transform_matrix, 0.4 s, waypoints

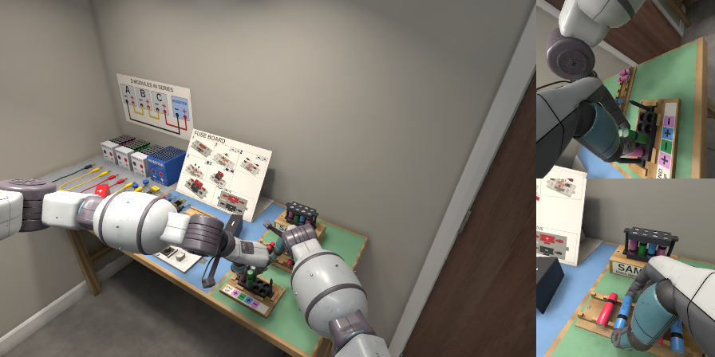R 822 56 890, -2 45 -89, 100 2 -1, 39, tips 21 16 153, 21 97 154, 8 54 90. L 649 53 950, 29 23 -93, -69 72 -4, 4, tips 21 -39 153, 24 -72 155, 9 -56 78. Base. Camera 144 -287 1622, 75 44 -50, 52 -85 4
right matrix: -0.018 1.000 -0.017 0.822 0.891 0.024 0.453 0.056 0.453 -0.007 -0.891 0.890; gripper: 0.039; thumb: 0.021 0.016 0.153; index: 0.021 0.097 0.154; middle: 0.008 0.054 0.090
left matrix: -0.659 -0.695 0.289 0.649 -0.656 0.718 0.233 0.053 -0.369 -0.036 -0.929 0.950; gripper: 0.004; thumb: 0.021 -0.039 0.153; index: 0.024 -0.072 0.155; middle: 0.009 -0.056 0.078
base: 0.000 0.000 0.000

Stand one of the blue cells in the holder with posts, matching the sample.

right matrix: -0.018 1.000 -0.017 0.822 0.891 0.024 0.453 0.056 0.454 -0.007 -0.891 0.890; gripper: 0.023; thumb: 0.022 0.029 0.152; index: 0.022 0.085 0.153; middle: 0.008 0.054 0.084
left matrix: -0.659 -0.695 0.289 0.649 -0.656 0.718 0.233 0.053 -0.370 -0.036 -0.929 0.944; gripper: 0.000; thumb: 0.022 -0.050 0.150; index: 0.026 -0.061 0.151
